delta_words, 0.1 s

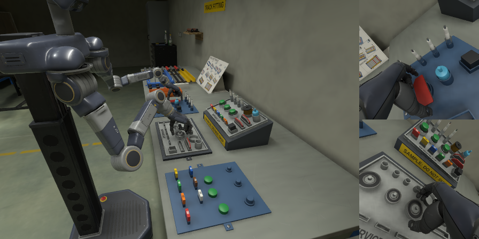R -5 512 821, 0 100 0, 98 0 22, 58, tips 15 10 125, 24 83 125, 6 83 125, -10 40 63, -21 40 57. L -40 516 1278, 2 100 -6, -98 1 -21, 60, tips 15 4 124, 15 -97 125, 6 -44 72, -10 -41 63, -21 -40 56. Base. Camera 544, -1 47 88, 100 1 0

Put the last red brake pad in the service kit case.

R right 4 up 39 near 8 ccw 4 open 1t500500500i500500500m500500500r500500502l500500501 L up 1 away 1 tipnear 6 tipright 1t500500500i500501500m500500502r500500502l500500502
